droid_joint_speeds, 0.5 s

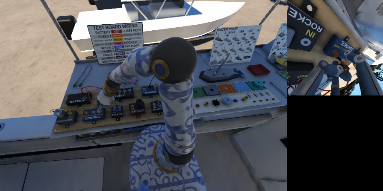R joints -15 19 24 119 38 33 -91, 354 353 76, -7 51 -86, -11 85 52, 28, tips 0 28 102, 17 9 146, -16 10 146. Torso joints 535. Base. Head -8 55. Camera 12 141 649, 57 -8 -82, -14 -99 0

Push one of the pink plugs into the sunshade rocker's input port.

[-0.44, -0.19, -0.43, -0.63, -1.12, 0.91, 1.58, 0.81, 0.000, 0.000, 0.000, 0.000, 0.000, 0.000, 0.000, 0.000, 0.000, 0.000, 0.000, 0.000, 0.000, 0.00, 0.00]
